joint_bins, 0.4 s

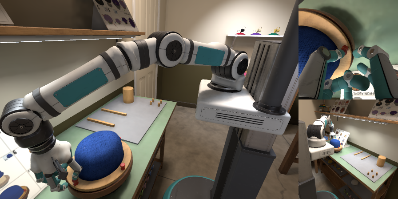R joints -49 72 43 -7 76 40, 528 502 924, -3 -22 -98, 98 20 -8, 39, tips 0 -26 148, 28 -9 146, 17 23 146, -17 23 146, 20 7 93. Torso joints 767. Base. Camera 167 740 1349, 30 -86 -40, -94 -34 2

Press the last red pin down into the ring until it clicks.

124 83 178 135 92 131 71 128 129 125 128 128 128 128 128 128 128 128 128 128 128 128 128 128 128 128
